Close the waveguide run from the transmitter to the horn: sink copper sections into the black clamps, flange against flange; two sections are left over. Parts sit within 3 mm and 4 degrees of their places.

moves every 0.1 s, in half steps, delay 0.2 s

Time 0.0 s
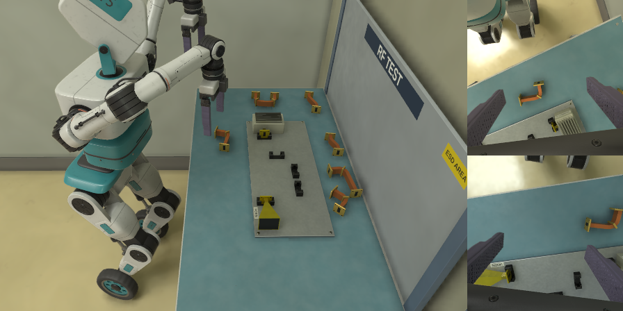C542 R485692507500600500527500596128e433638454 L465671580500600500527500596128e429626642

hold
B500500504
B500500515
B500500530
B500500543
R501500504 L499500503 B500500554
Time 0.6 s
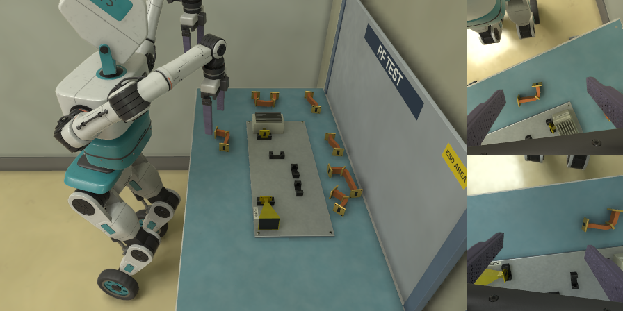C542 R486692510500600500524500597128e434638455 L464671583500600500523500597128e427626643

B500500563
B500500569
B500500571
B500500570
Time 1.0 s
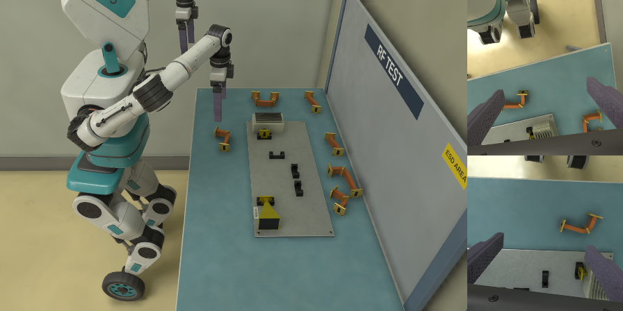C542 R490692529500600500506500600128e447638466 L455671597500600500506500600128e410626649

L500500500 B500500565
B500500558
B500500548
B500500536
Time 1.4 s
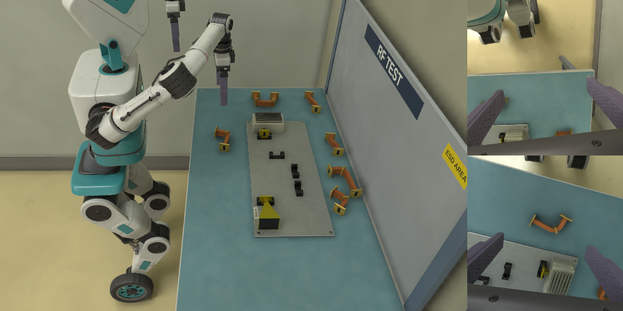C542 R490692553500600500485500599128e462638482 L442671611500600500485500599128e386626653

R499500498 B500500522
B501500508
R501500497 L501500497 B510500497
B524500489
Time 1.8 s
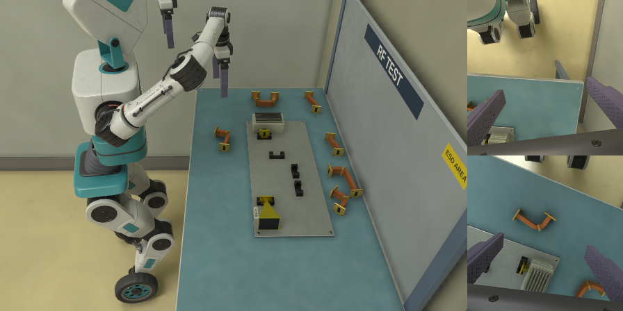C542 R489692563500600500476500597128e469638492 L435671617500600500475500597128e373626653

B538499484
B549499480
B555499478
L502500499 B556499477
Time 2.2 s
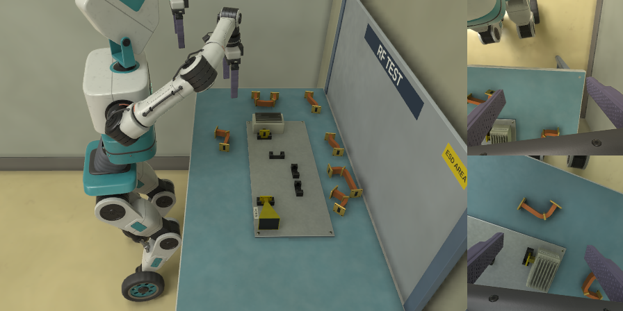C542 R501692561500600500479500598128e476638491 L450671618500600500479500598128e385626655

B551499479
B541499483
B527500489
B512500495
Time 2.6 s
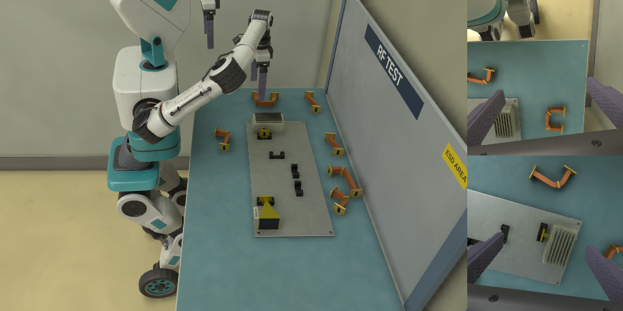C542 R526693558500600500486500599128e496638490 L479672618500600500486500599128e417625660

L494498502
hold
hold
hold
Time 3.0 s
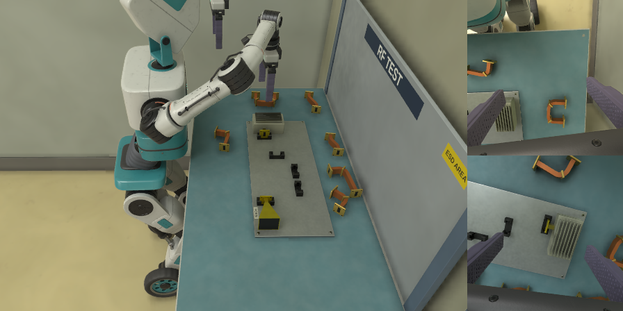C542 R531692557500600500487500599128e503638489 L484671617500600500487500599128e427625661

hold
hold
R491510499500492500460
R482522497500484500460
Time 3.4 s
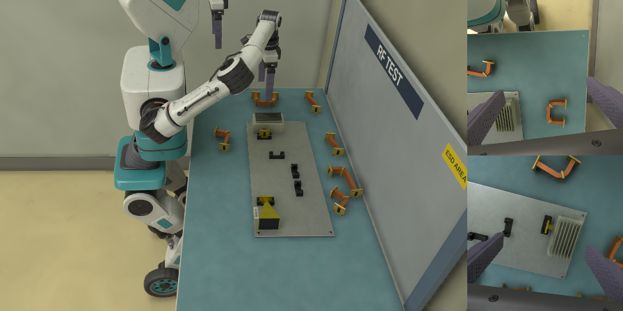C542 R531692557500600500487500599128e502638489 L484671618500600500487500599128e426626661

R474532496500476500460
R467542494500468500500
R462546493500464500460
R462546493500464500460
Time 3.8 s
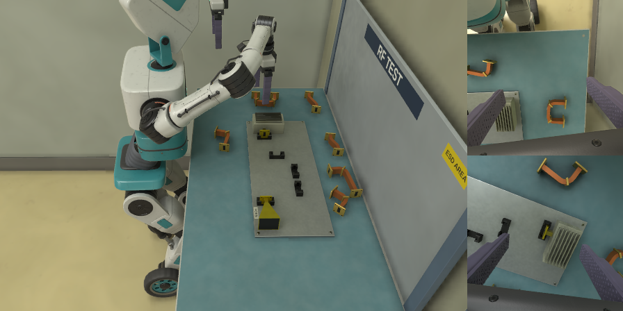C542 R526698557500600500473500596100e503639486 L484671618500600500487500599128e426626661

R460548493501464502460
R462548493501464502500e508514485
R462546493500464500500
R462546493500464500500
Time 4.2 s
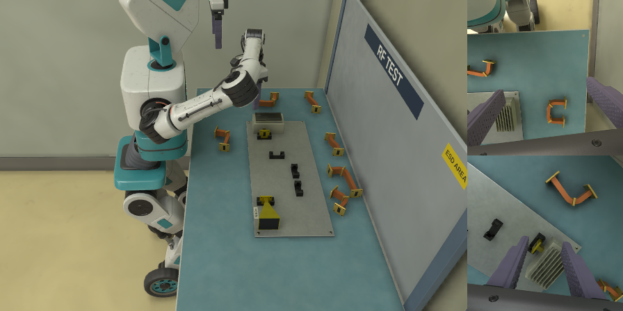C542 R519707555500600500450500587052e506643481 L484671618500600500487500599128e426626661

R460548493500464500500
R462548493498464501500
R462546493501464502500
R463546495501464502500
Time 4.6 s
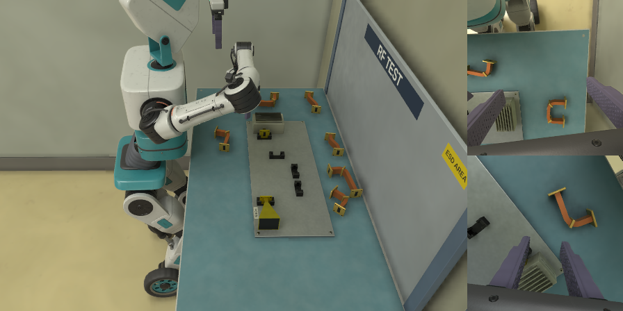C542 R509719554501600500426500567048e508647479 L484671618500600500487500599128e426625661

R463548495500464500500e507516502
R463548495500464500500
R467546494500466500500
R473544494500470500500
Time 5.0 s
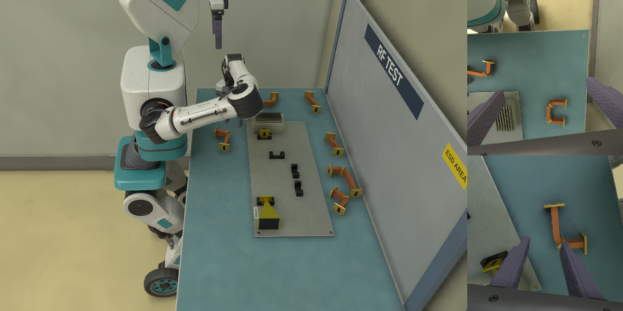C542 R502729552500600500411500547048e510651478 L484671617500600500487500599128e426626661

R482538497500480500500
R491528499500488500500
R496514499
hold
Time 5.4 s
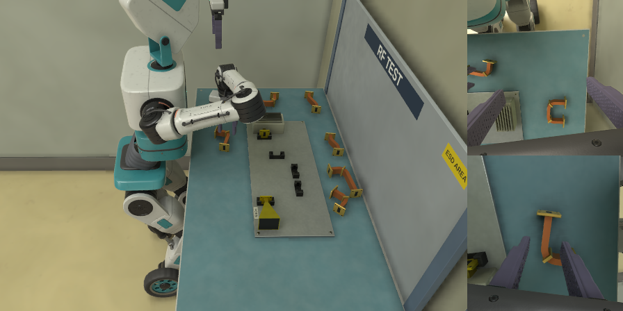C542 R496738551501600500403500526048e512656479 L484671617500600500487500599128e426626661

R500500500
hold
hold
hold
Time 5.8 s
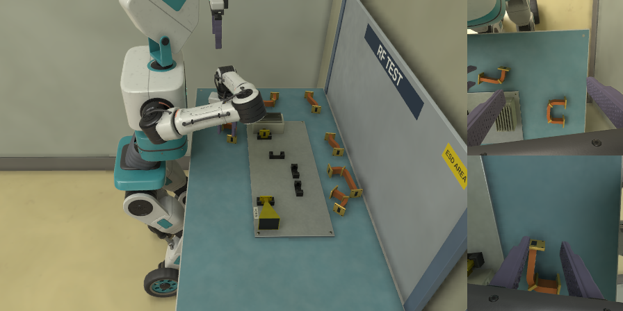C542 R495740551500600500403500524048e513657480 L484671618500600500487500599128e426626661

hold
R505488509
R513478521
R526482544500498500500
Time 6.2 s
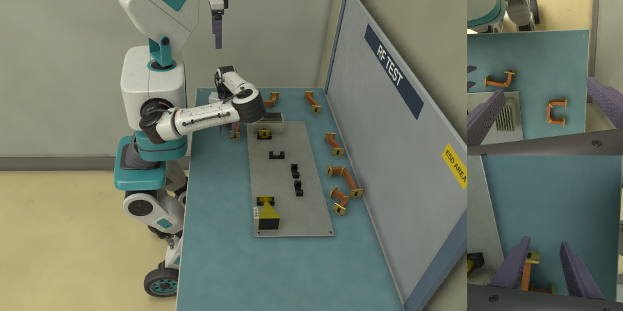C542 R495740551500600500403500524048e513657480 L484671617500600500487500599128e426626661

R537490564e505500555
R539500565501498502500e504502560
R534508556500498500500e505512551
R523518539e505516536
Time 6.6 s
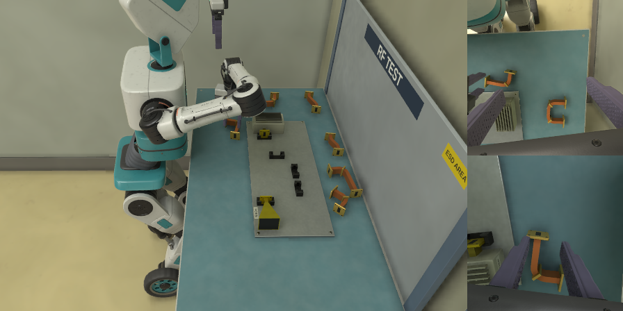C542 R502736562500600500403500523048e513657487 L484671618500600500487500599128e426626660

R511522522
R505514509
hold
hold
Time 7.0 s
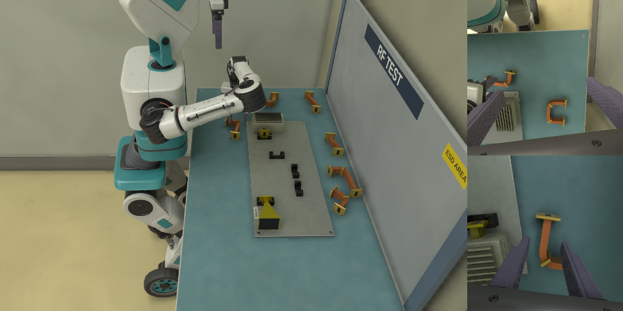C542 R506740570500600500402500522048e514659496 L484671618500600500487500599128e426626661

hold
hold
R501510502500498500500
R503524503
R503536503
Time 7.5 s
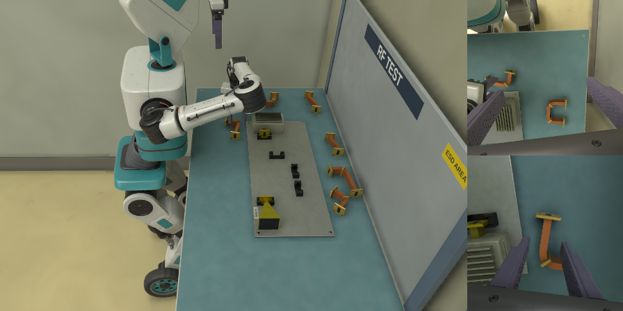C542 R506740570500600500402500522048e514660496 L484671618500600500487500599128e426626661

R501540502
R500536500
R500530500
R500520500
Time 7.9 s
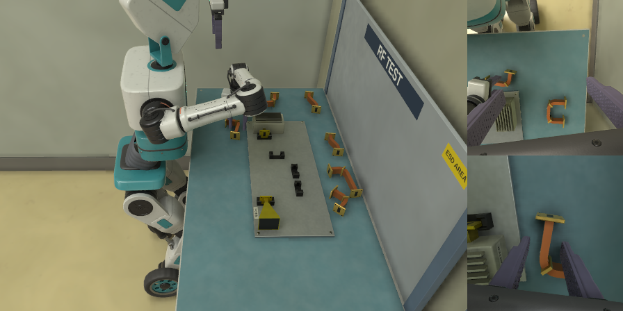C542 R506748570500600500402500521048e515663498 L484671618500600500487500599128e426626661

R500510500
R500504500
hold
hold
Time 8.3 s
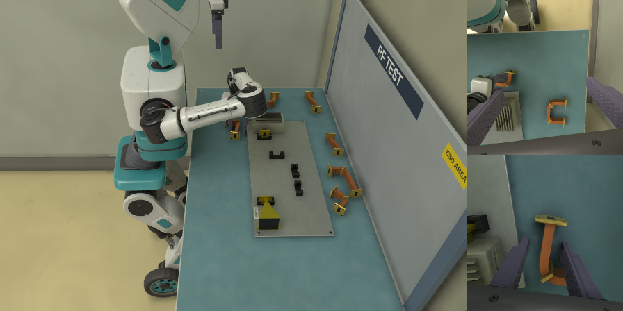C542 R507752570500600500402500521048e516666498 L484671618500600500487500599128e426626661

R500500500500500500460
R500500500500500500460
R501500502500500500460
R501500502500500500467
R500500500
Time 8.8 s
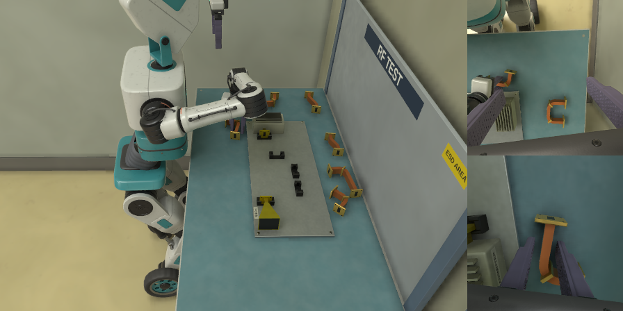C542 R506752570500600500402500521033e516666498 L484671618500600500487500599128e426626661

hold
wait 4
R500478500 L500500500500500500460
R500456500500502500500 L502502499500500500460
R501440497500516500500e490462488 L513516500500502500460
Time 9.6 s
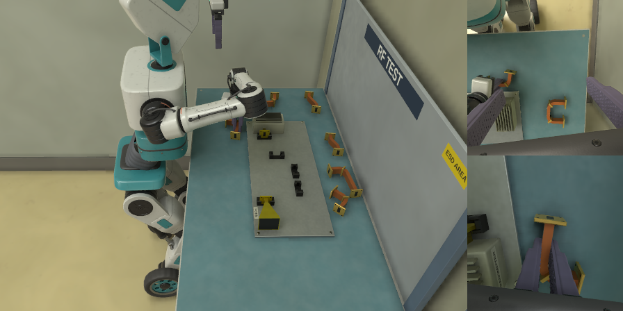C542 R506752570500600500402500521012e516666498 L484671618500600500487500599128e426626661

R505436494501534502500 L528534502
R510442491501546502500 L545554503500504500460
R514454483500552500500 L559570503500506500460
R518464476500554500500 L566576503500508500464e557516509
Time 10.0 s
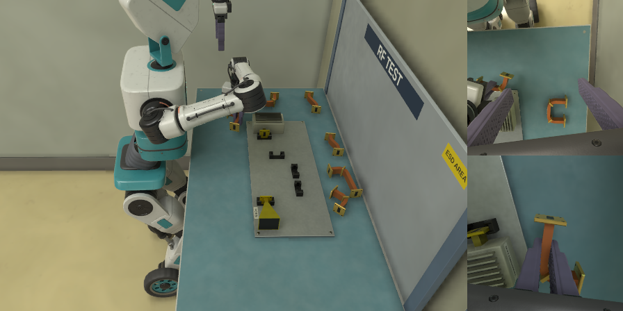C542 R507739569500600500408500538012e514659496 L488677618500600500488500599092e429626661

R520470471500554500500 L566578503499508498500e563526514
R523476468500554500500 L568578502499506498500e565532515
R527482465500554500500 L566578503499506498500e568534510
R528490462501554502500 L568578502499506498500e566540509
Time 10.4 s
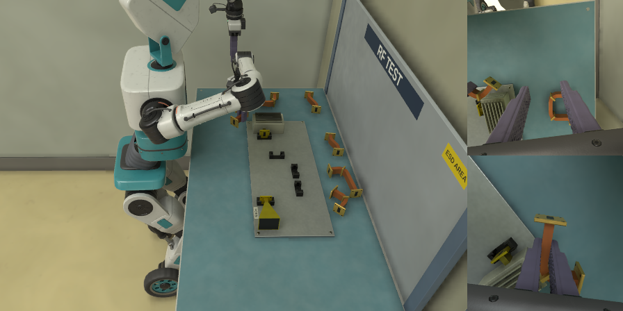C542 R511731564500600500431500572012e512654490 L503694618499600500494500600048e441629663

R528494462500554500500 L568578502499506498500e564542505
R528496462498554501500 L566578503499506498500e561534496
R526496463498554501500 L566578503499506498500e557528487
R528498462500554500500 L568578504501508497500e557530482
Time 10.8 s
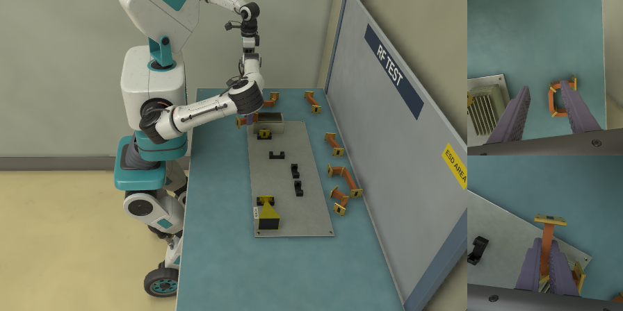C542 R517730555500600500467500594012e510651482 L518712619499600500499500600048e456638664

R528498462500554500500 L566576505501508497500
R528498462500554500500e489490470 L559574503499506498500
R528498462499554498500e487490473 L549570504499504498500
R528500462500554500500e488492474 L532554503
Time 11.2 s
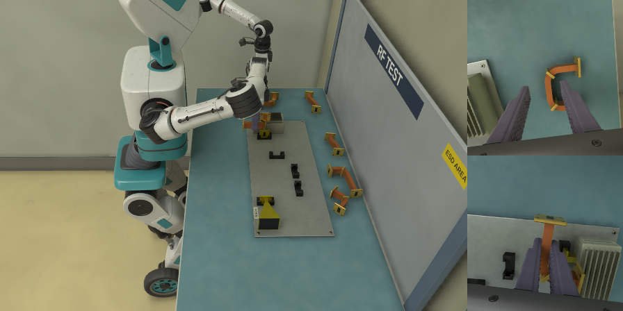C542 R524729547499600500509500600012e508650475 L532729620499600500504500600048e470645660

R528500462500554500500 L519536500501502497500
R528498462499554498500 L508518500
R528498462499552498500
R530498461500552500500
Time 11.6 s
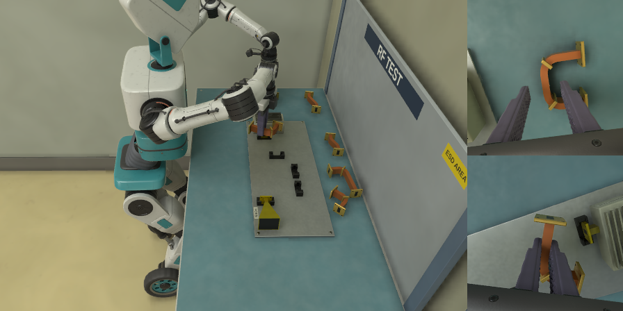C542 R530729538499600500549500587012e506648469 L539740620500600500506500600048e477650657

R530498461500554500500
R528498462500554500500e488492483
R528500462499554498500
R528504462499554498500
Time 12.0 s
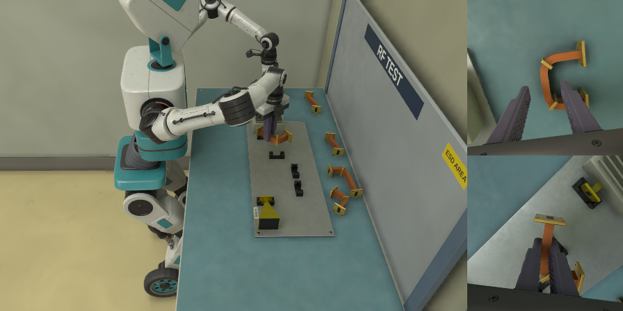C542 R536730530499600500580500560012e504648464 L539740620500600500506500600048e477651657

R526508463500554500500
R523512468500550500500
R521516473500544500500
R515522481499530498500
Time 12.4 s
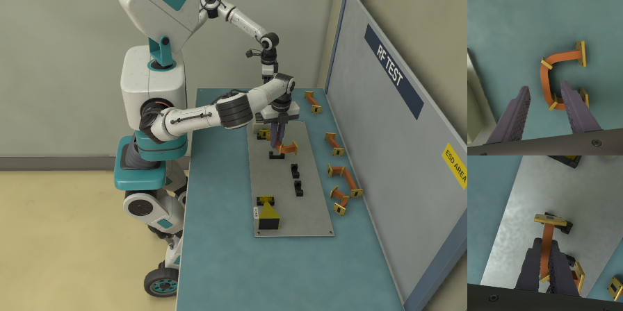C542 R542731522500600501596500527012e502647460 L539740620500600500506500600048e477650657

R509524487499514498500
R503514495500504500500
hold
hold
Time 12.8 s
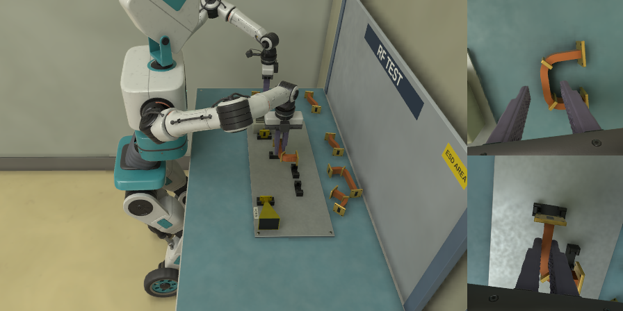C542 R545736517500600501600500503012e502649459 L539740620500600500506500600048e477650657

hold
hold
R501506502497502499500 L501512502
R501516502 L501526502498500501500
R501522502 L501536502
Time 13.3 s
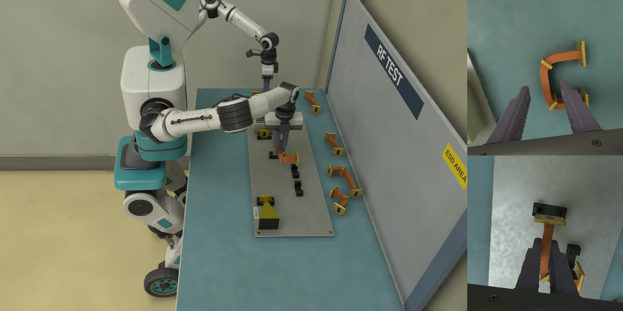C542 R545736518500600501600500503012e502650459 L539740620500600500506500600048e477650657

R500522500 L501540502
R500524500 L500538500
R500526500 L499530498
R500528500e510524497 L500520500
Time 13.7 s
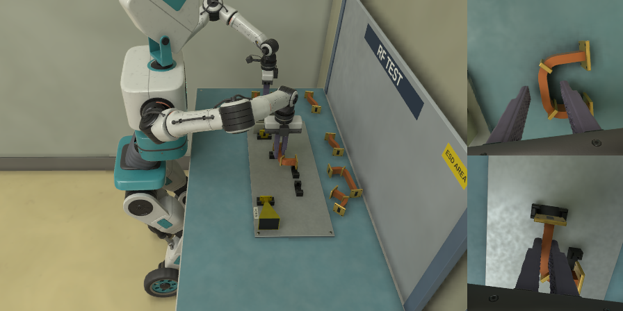C542 R545741518500600500600500502012e503651460 L539748620500600500506500600048e479653657

R500526500e510530493 L500512500500500500460
R499526498e509526495 L500506500500500500460
R499534498499500503500 L502502499500500500460
R499538498
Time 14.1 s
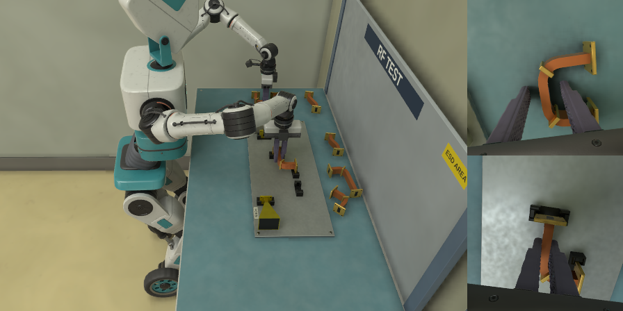C542 R545746518501600500600499502012e505655459 L539752620500600500506500600048e480655657

R497540499 L502502499500500500462
R497538499
hold
hold
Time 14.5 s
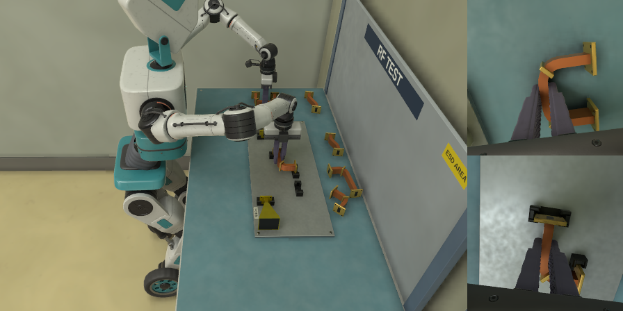C542 R545748518500600500600500502012e506657459 L538752620500600500506500600012e480656657

L504502501
hold
hold
hold
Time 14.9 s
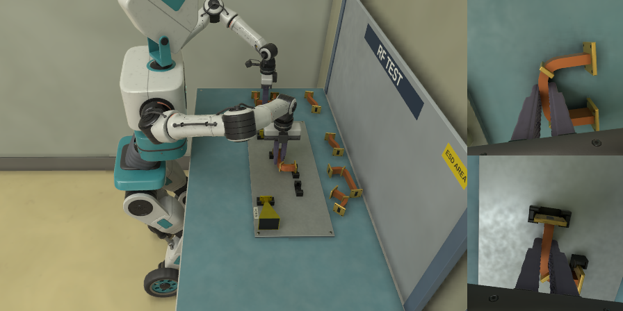C542 R545748518500600500600500502012e506658458 L539752620500600500506500600012e480656657

hold
hold
L504504501
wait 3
R499532498
R499536498
R499540498
R497540499
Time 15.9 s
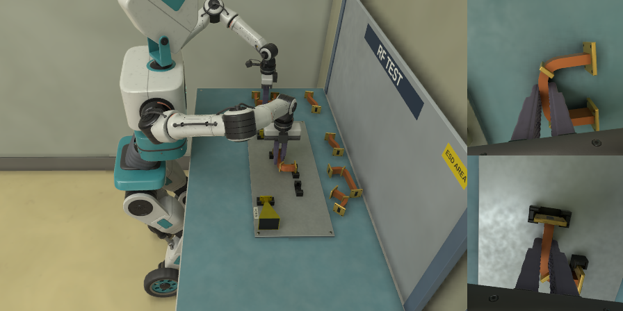C542 R545749518500600500600500502012e506658459 L539752620500600500506500600012e480656657

hold
hold
R499518498499500503510
R500504500498500501518
R500500500
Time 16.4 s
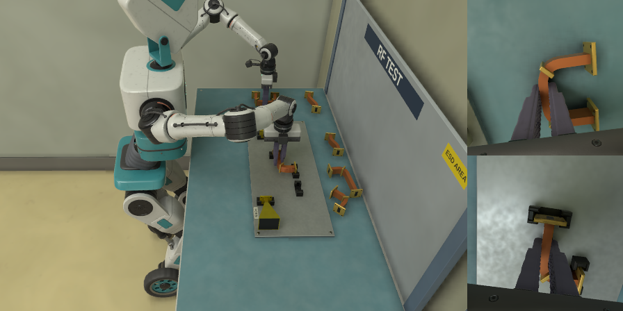C542 R545750518500600500600500502012e506658459 L539752620500600500506500600012e480656657

hold
hold
R500496500
R500480500
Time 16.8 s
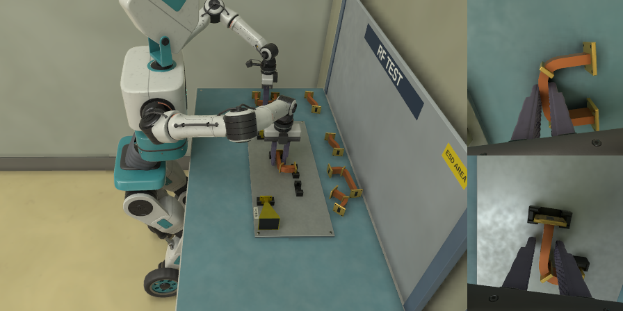C542 R545750518500600499600500502030e506658459 L539752620500600500506500600012e480656657

R502460499500502500518
R512446498502508499500
R524442497502518499500
R538460494504530501500e496484508
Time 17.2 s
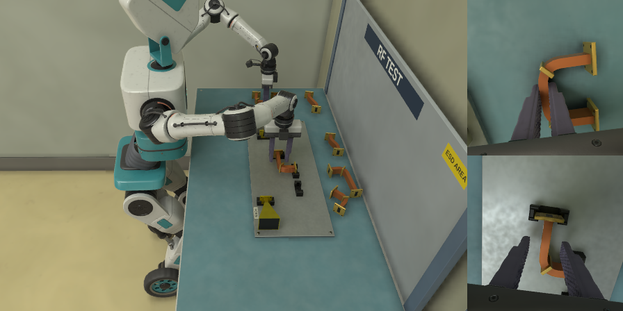C542 R545745518500600499600500501048e505656458 L539752620500600500506500600012e480656657

R549482495506540500500
R556494493506544498500
R558498490506544498500
R558498490505544496500
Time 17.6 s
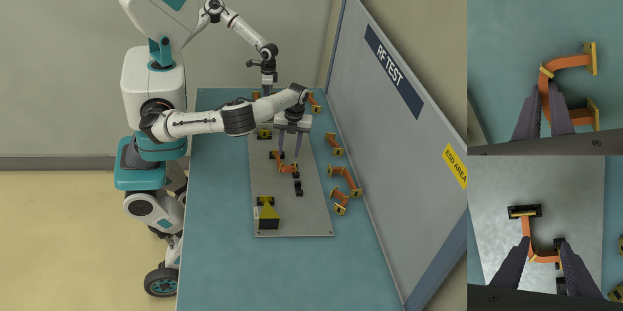C542 R555736517501600503597500475048e505654460 L539752620500600500506500600012e480656657

R556500491505544494500
R556500493505544494500
R558500492505544494500
R558502490505544494500
